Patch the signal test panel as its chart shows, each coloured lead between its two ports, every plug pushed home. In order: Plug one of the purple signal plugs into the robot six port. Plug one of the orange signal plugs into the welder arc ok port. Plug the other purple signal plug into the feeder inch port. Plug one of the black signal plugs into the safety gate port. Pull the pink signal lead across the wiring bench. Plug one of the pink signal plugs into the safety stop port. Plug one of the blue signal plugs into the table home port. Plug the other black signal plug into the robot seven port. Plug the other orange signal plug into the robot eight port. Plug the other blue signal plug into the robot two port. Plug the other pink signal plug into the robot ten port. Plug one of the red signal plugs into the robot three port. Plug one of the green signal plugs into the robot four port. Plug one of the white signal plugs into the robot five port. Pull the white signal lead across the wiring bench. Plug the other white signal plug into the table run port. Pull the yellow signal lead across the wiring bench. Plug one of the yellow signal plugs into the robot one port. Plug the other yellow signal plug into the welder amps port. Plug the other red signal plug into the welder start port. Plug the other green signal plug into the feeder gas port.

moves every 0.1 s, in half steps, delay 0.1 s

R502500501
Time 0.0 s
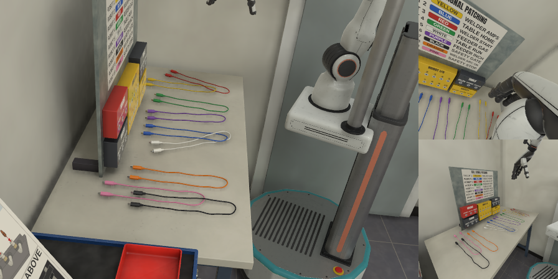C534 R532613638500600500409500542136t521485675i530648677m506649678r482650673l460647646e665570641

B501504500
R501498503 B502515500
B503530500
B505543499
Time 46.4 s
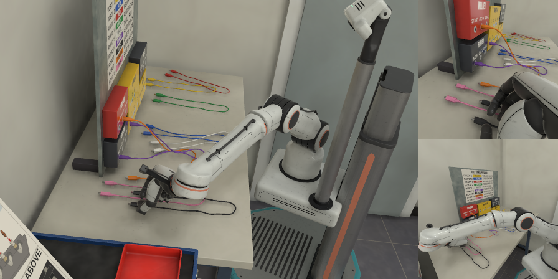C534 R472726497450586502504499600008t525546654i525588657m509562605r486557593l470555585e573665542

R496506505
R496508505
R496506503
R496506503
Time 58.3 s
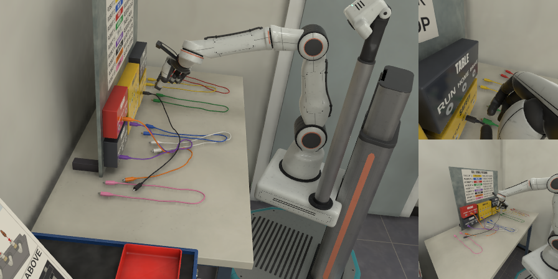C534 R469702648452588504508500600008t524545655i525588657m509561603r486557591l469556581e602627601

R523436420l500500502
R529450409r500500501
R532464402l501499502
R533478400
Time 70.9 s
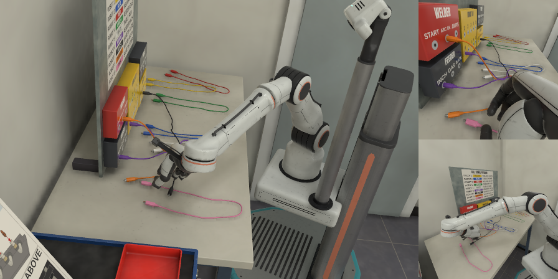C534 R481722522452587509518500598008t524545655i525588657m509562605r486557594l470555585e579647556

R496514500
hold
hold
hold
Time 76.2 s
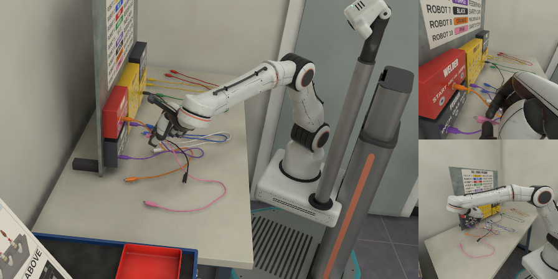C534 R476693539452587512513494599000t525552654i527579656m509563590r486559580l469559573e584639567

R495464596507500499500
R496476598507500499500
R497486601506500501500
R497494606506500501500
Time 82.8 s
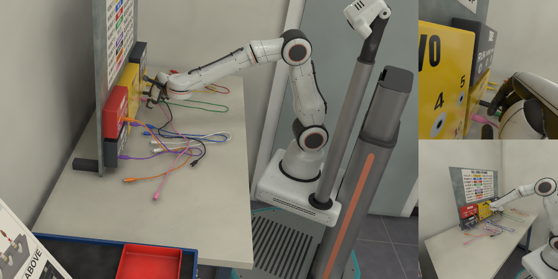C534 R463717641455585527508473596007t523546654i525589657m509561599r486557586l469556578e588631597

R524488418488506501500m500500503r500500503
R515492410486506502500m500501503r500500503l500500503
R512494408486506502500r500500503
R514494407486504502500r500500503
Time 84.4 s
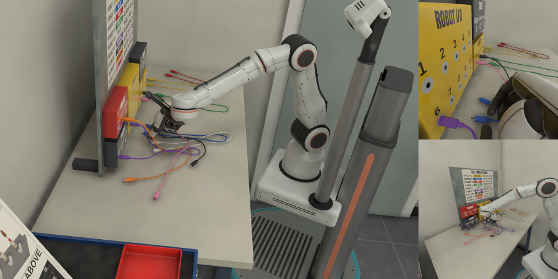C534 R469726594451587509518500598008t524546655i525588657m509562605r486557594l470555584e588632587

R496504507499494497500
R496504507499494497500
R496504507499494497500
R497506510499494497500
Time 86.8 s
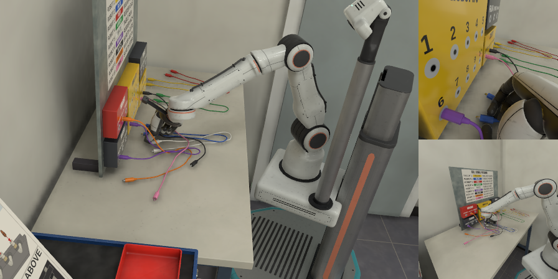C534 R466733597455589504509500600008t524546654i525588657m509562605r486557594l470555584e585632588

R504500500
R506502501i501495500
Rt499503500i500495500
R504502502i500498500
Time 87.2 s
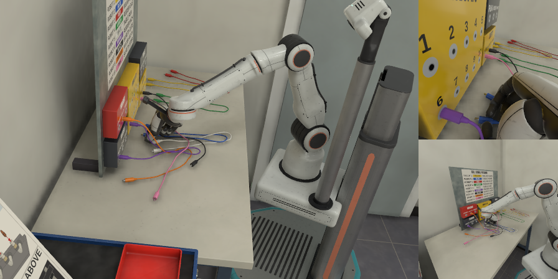C534 R466733597455589504509500600001t525550654i526583657m509562605r486557594l470555584e585632588

Rt500503498i501495497m500500499r500500499l501500499
Rt501509495i502489494m500499495r500500496l501500496
Rt501514493i502485492
R504492502m500500495r500500496l501501496
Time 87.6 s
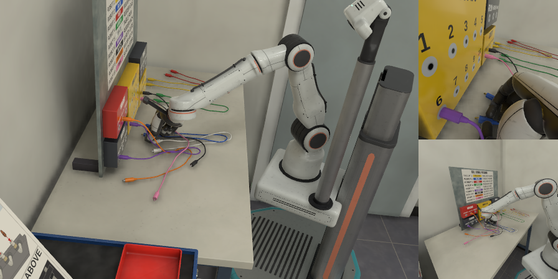C534 R467733597455589504509500600000t525551654i526580655m509561602r486557591l470556582e585632588

R504476502m500500495r500500496l501501496
R506456505t501512495i502489495r500501496
R510440512t500508497i501493497m500500496r500501496l500501497
R510430529t500506498i501494498m500500496r500501496l500501497
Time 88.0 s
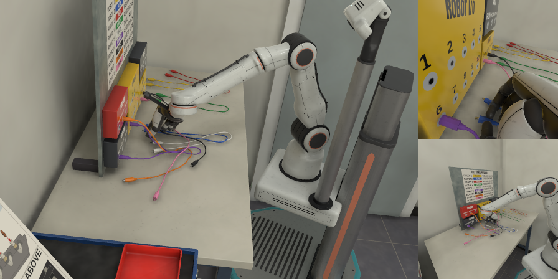C534 R467727597455589504509500600000t525552654i526579656m509561596r486557586l470557577e588631589

R509424551m500500496r500501496l500501497
R508430571499500497500m500501496r499501497l500501497
R509440582t500508497i501493497r499501497
R507450590501500498500t500507497m500502498r499502498l500501498
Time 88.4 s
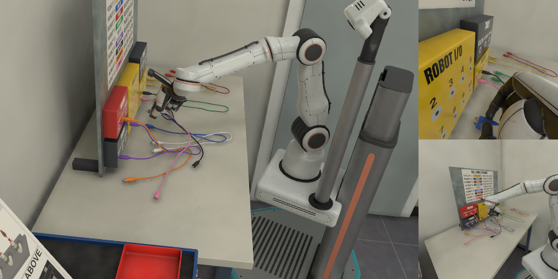C534 R469712609456590503508501600000t525551655i526580657m509562591r486558581l469558573e596628594

R509454591
R509454596t501509496i502491496r500502499
R510456594t501510495i502490494r500502499
R509458596501502498500t501512494i502489493
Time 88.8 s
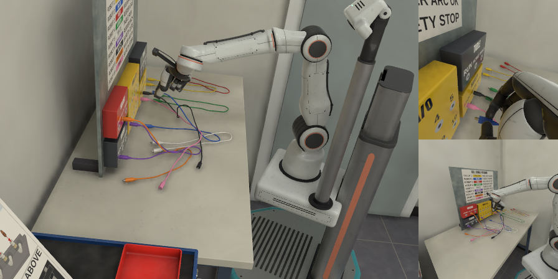C534 R471702630457590503508501600000t525551655i526579657m509564589r486560579l469559572e602627598

R509458596t501513493i502487493
R504462591t501515493
R497466583t501513494i502488494m500500499
R484478561t501515493i502487493
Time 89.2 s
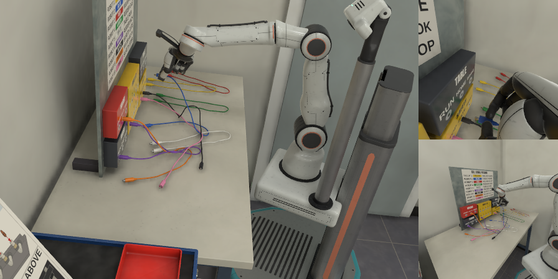C534 R472693650458591502508501600000t525552655i526579656m509564589r486561579l469559572e603626601

R472492535i503487493
R473500514
R489500504
R500498500t501512494i501488494
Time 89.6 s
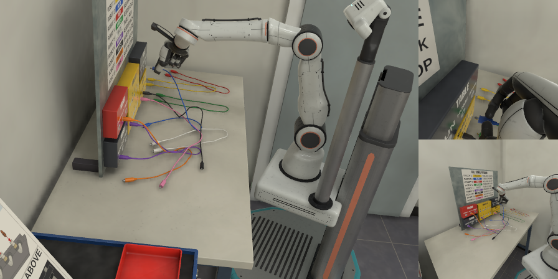C534 R467692657458591503509501600000t525552655i527579656m509564589r486561579l469559572e598628603

Rt500508496i500492496
Rt500506497i500494497
hold
hold
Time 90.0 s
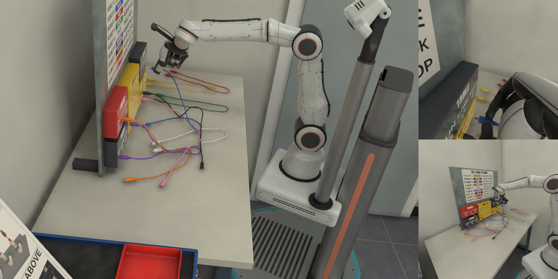C534 R467692657457590503509500600000t525551655i526579656m509564589r486561579l469559572e597628603

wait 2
R493496501502504501500
R484496501502508501500
R480498499t501508496i501493497
R482498500500504500500t501509496i501492496
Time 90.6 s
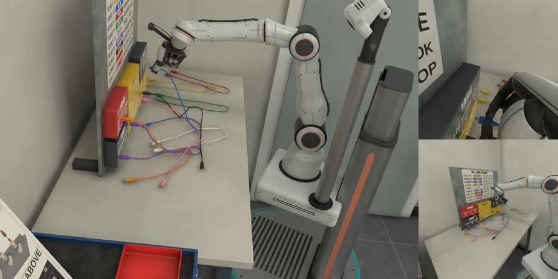C534 R465691657457590506512500599000t525551655i526579656m509564589r486561579l469559572e595628603

R484496501t501511495i502490495
R486498502t501509496i502492496
R488498501t501510495i502490495
R491498500t501507497i501494497
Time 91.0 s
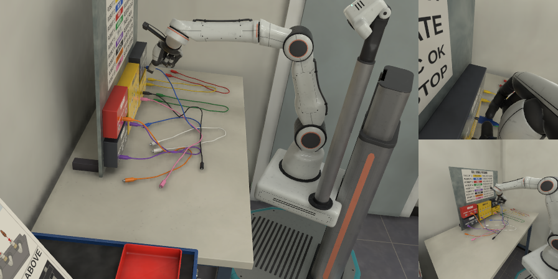C534 R461691657458590506514500599000t525552655i526579657m509564589r486561579l469559572e590630604

hold
Rt501508496i501493496
Rt502510495i502491495
Rt502511495i502490495
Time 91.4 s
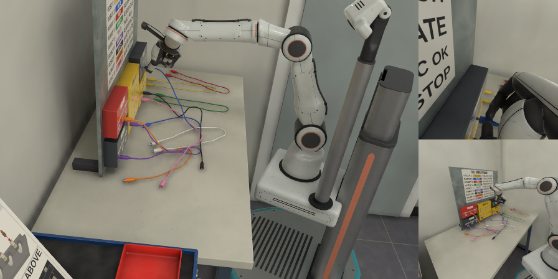C534 R460691657458590506514500599000t525552654i526579656m509564589r486561579l469559572e589630604

Rt502515493i502486493m500500501l500500501
Rt503522488i504480488r500500501
R500498500t504523488i505479487
R498496499t504523487i505478486l501500500
R496496500r499500499
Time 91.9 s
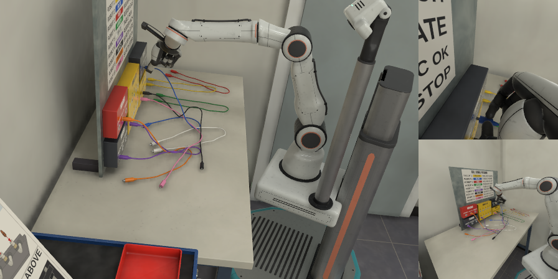C534 R460691657457590506514500599000t525552655i526579657m509564589r486561580l468559573e589630604

R494496499
R492496498
R492496498
R489496499
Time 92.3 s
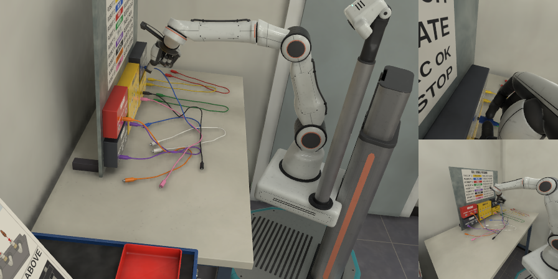C534 R459691657458590506514500599000t524552654i526579657m509564589r485561580l469559572e588631604

R486498497
R483498498
R483498498
R486496497
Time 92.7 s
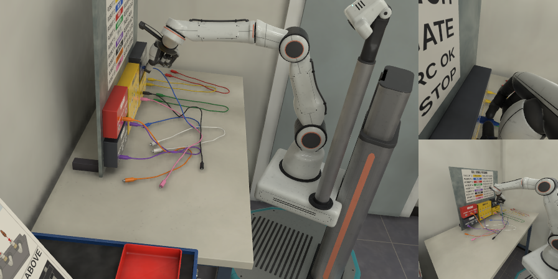C534 R458691657458590506514500599000t523553654i526580657m509564589r485561580l469559572e587631604

R486496497
hold
hold
hold
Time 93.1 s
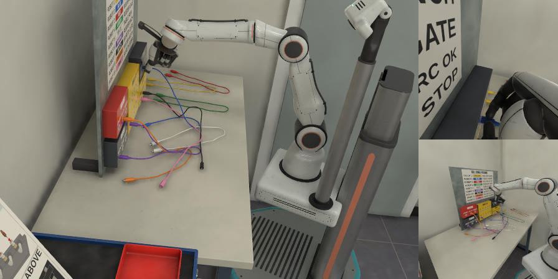C534 R457691657457590506514500599000t522553654i526580657m509564589r485561580l469559572e586632604

R493496496t503512495i502488494
R497496496t500499500i500499500l500500501
R500496496i500501500l500500501
R504498497t500498500i500501500l501500500
Rt500497500i500501499l501500500
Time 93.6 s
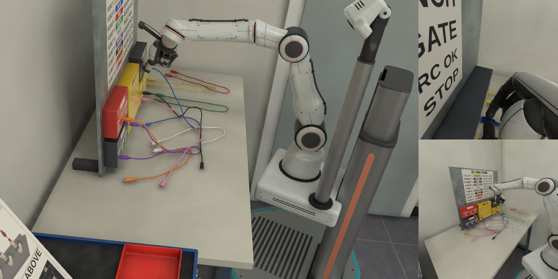C534 R457691657457590506514500599000t521553654i525582658m509564589r485561580l468559573e587631604

R505498498t500496500i500502499
R521488497t501495500i499506499m500499506r500500504l501498503
R538476496500498500500t502496501i499506499m500498510r500499506l501498504
R551470487499490502500i499503500m499498510r501495507l501498508
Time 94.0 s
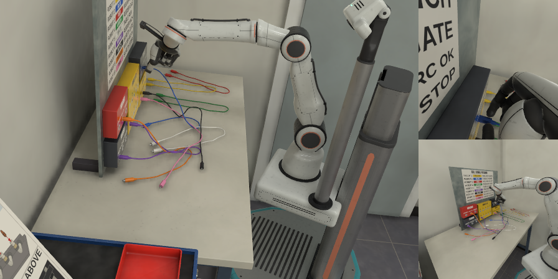C534 R460690656457590506513500599006t522548654i525587657m509563593r485560582l469558575e588631604

R554472475499480502500t502499500m499500508r501498507
R546480465500472500500t501500500i500499500m500499504r500499507
R531490459498466499500m500500503l500500502
R523496458497464501500m500501503r500500503l500500502
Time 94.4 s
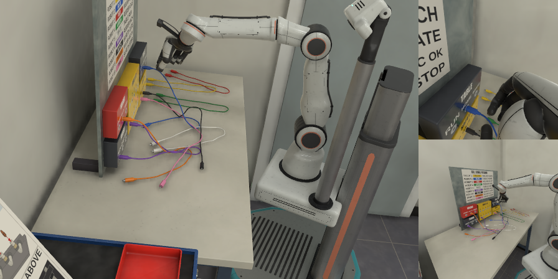C534 R470685649456590499496500600008t524546654i525589657m509561603r486557592l469556581e604626602

R522496455497464501500i500499500
R525496454497464501500r500500501l501499502
R526496455497462501500
R529496454497462501500
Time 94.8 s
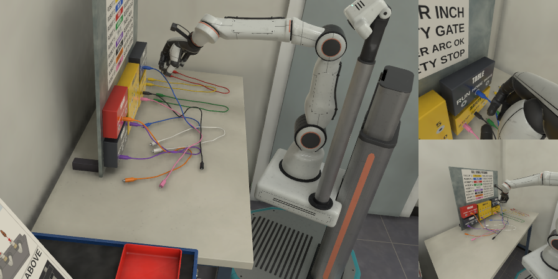C534 R474685639458590486469501595008t524546655i525589657m509562605r486557594l469556584e616625600

R529496454497462501500
R528496456497462501500
R527496458497464501500
R526496455497462501500
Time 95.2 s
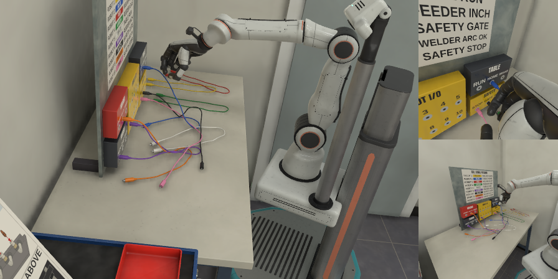C534 R480685628463589474443501582008t524546655i525588657m509562605r486557594l470555584e626625598

R525496454496462503500
R526496455495464502500
R526496455496462500500
R526496455497462501500
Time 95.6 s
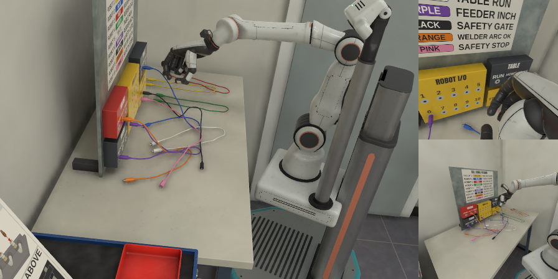C534 R486684617471589464423501563008t524546655i525588657m509562605r486557594l470555584e632626596

R525498454497462501500
R526498452496462500500
R526498451496462500500
R527504449496462500500
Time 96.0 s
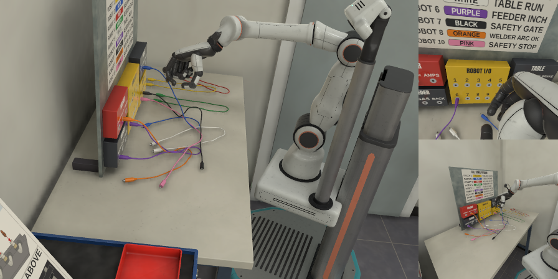C534 R492684606483588456408501539008t524546655i525588657m509562605r486557594l470555584e634626595

R528510447496462500500
R533522441496462500500
R536532435497462501500
R540548428497464501500
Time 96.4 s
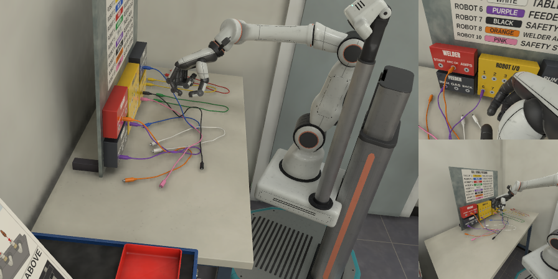C534 R500688593495588452401501512008t524546655i525588657m509562605r486557594l470555584e635626595

R539558430496470500500
R539568430496474500500
R537572433496478498500
R536574435498482499500
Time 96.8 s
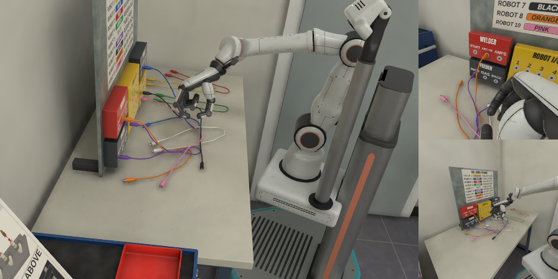C534 R508701578505587452401500489008t524546655i525588657m509562605r486557594l470555584e636626596

R533576438497484501500
R530576443497486501500
R523570453498490499500
R516558468
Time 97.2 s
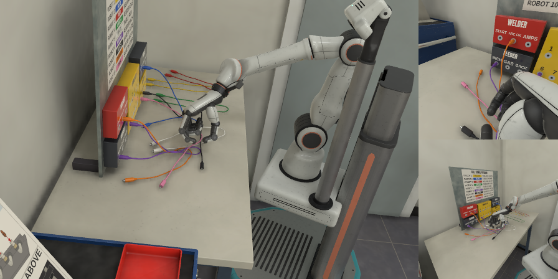C534 R515718564511587452403500478008t524546655i525588657m509562605r486557594l470555584e635626598

R510542480
R504522491
R501506498
hold
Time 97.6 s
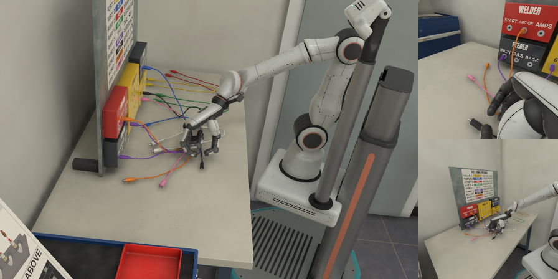C534 R517726560512587452403500477008t524546655i525588657m509562605r486557594l470555584e632626599

hold
hold
R502502496500498500500
R504504493
R505504494
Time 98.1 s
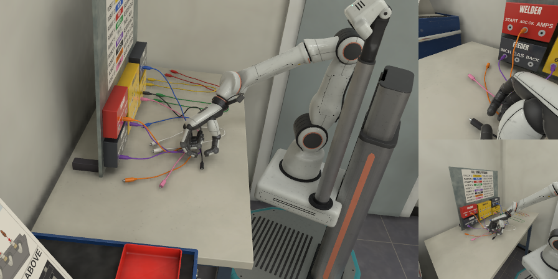C534 R517726560512587452403500476008t524546655i525588657m509562605r486557594l470555584e632626599

R505504494
R504506493
R504506493
R505506494500498500500
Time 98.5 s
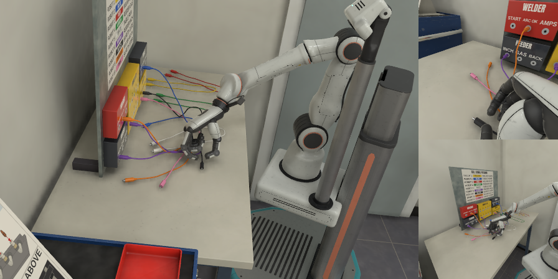C534 R518728558512587452403500476008t524546655i525588657m509562605r486557594l470555584e632626599

R505506494
R503506495
R503506495
R504508495
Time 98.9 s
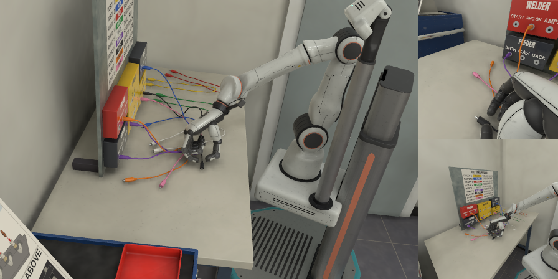C534 R518729557513587452403500475008t524546655i525588657m509562605r486557594l470555584e631626599

R504510497
R503510499
R501508498
R501506498
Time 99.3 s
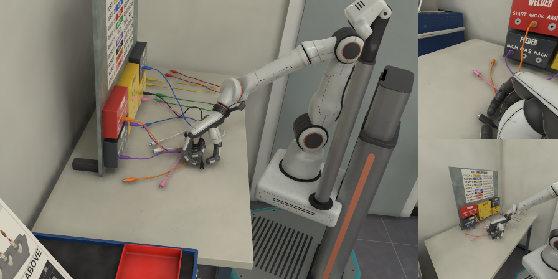C534 R519731556513587452403500475008t524546655i525588657m509562605r486557594l470555584e630625599

R502504501
R502504501
R500504500497500501500
R500506500
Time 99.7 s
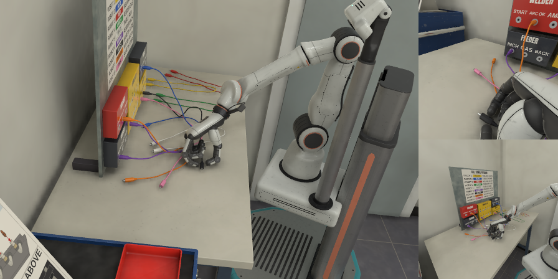C534 R519733555513587452403500475008t524546655i525588657m509562605r486557594l470555584e630625599

R501506503500500500500
R502498501500500500500
R502498501
hold
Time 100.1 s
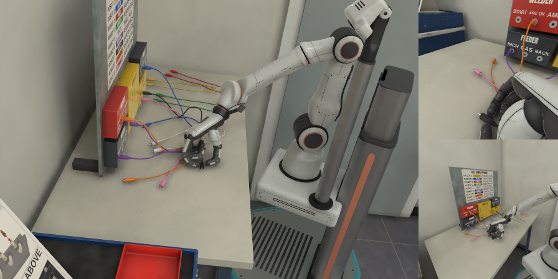C534 R519733555512586451403500475008t524546654i525588657m509562605r486557594l470555584e629625599

hold
Ri500499500
hold
Rt500501500i500497500
Rt500504500i501495500
R502502501i501495500
Rt500504500i501495500
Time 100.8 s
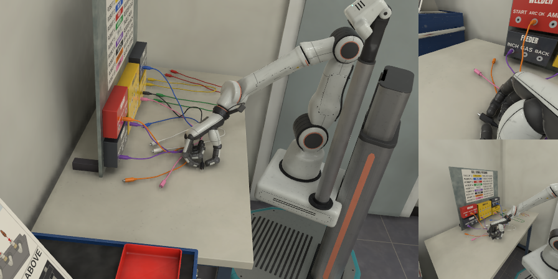C534 R519733555512586451403500475003t524549654i526584657m509562605r486557594l470555584e629625599

Ri500495500
R502504501t500498500i500499499
Rt500503498i500496497m500500498r500500498l501500499
Rt501509496i502491495m500499495r500500496l501501496
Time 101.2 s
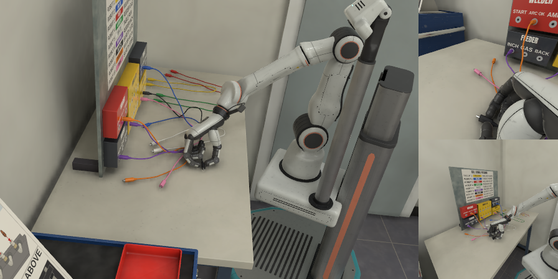C534 R519733555512586451403500475001t525550654i526581657m509562605r486557594l470555584e629625599

R501500503t501513494i502487493r500500496
R497490510t501513494i502487493m500500495r500500496l501501496
R495478520t501511495i502488494m500500495r500500496l501501497
R490472535500504500500t501507498i501492497m500500496r500500496l501501497
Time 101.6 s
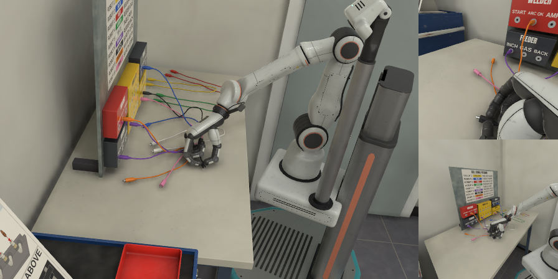C534 R519732557512586451403500475000t524552653i526579655m509562599r486557589l470557579e629625599

R483474549499510497500t501504499i501495498m500500496r500501496l500501497
R479474543498520495500t501506498i501493497m500500496r500501496l500501497
R480472528496528494500t501508497i502491496m500500496r500501496l500501497
R480468519495534491500t501510496i502490495m500501496r499501496l500501497
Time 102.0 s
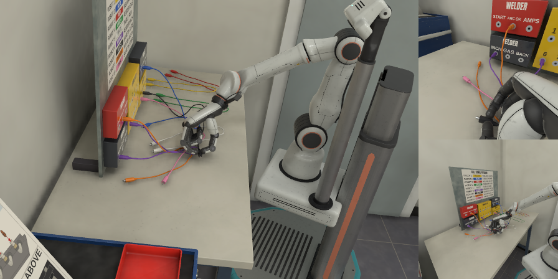C534 R514726565509585448401502486000t524551654i526580656m509562593r486558583l470558575e631626598

R481470515495534491500t502511495i502489493r499501497
R480470514497534492500t502512495i502488493m500502498r499502498
R480470514497534492500t502513494i502487492
R481470515496534494500t503514494i503486493r500502499
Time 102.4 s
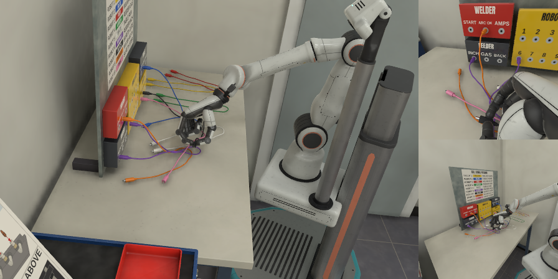C534 R510719568500583444401509512000t524552653i526579656m509563589r486559580l469559573e637627598

R480468517496536494500r500502499
R479472516497534492500
R477474515497534492500
R476478517496534494500
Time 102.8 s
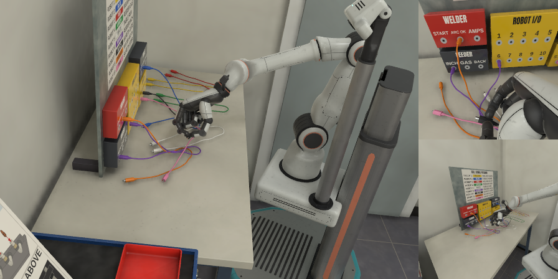C534 R504713572490581442409515537000t524552654i527579657m509564589r486561579l469559573e641627599

R476480517496534494500
R473484518497534492500
R472488520497534492500
R472492520497534492500
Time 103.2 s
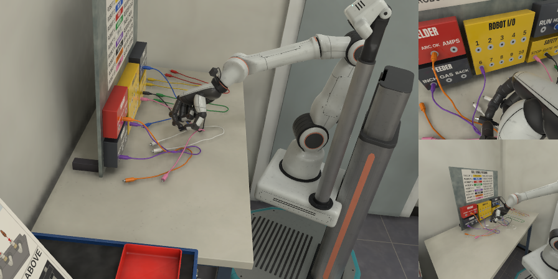C534 R498709576479580444422522559000t524552654i527579657m509564589r486561579l469559573e640627600

R470492521495534491500
R467496522495536491500
R466498524496536494500
R469500523496534494500
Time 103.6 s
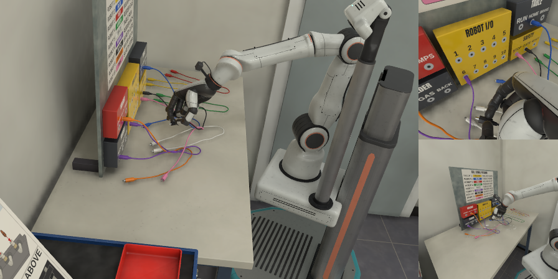C534 R491708581469579447442529577000t524552654i527579657m509564589r486561579l469559573e634626601

R469502523497534492500
R466502524497534492500
R464500523495534491500
R467502522495534491500
